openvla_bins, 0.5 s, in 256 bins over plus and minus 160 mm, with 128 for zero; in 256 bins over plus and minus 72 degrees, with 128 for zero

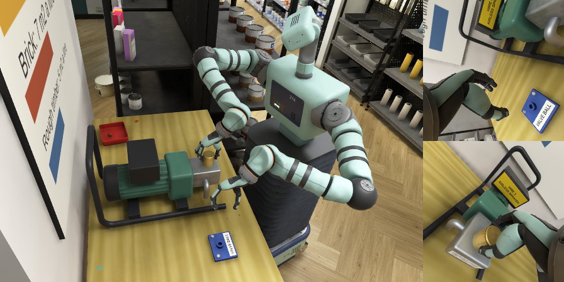R -11 60 1173, -4 76 65, -99 6 -12, 38, tips 14 13 105, 21 64 106, 6 64 105. L 45 206 1001, -11 95 29, 99 7 16, 49, tips 12 -8 104, 20 -70 105, 5 -70 105. Base. Camera 963, 7 -77 -63

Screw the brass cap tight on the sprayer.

129 128 129 130 106 110 157 127 122 128 128 133 128 128 134 128 128 128 128 128 128 128 156 128 128 128 128 128 128 128 128 128 128 128 128
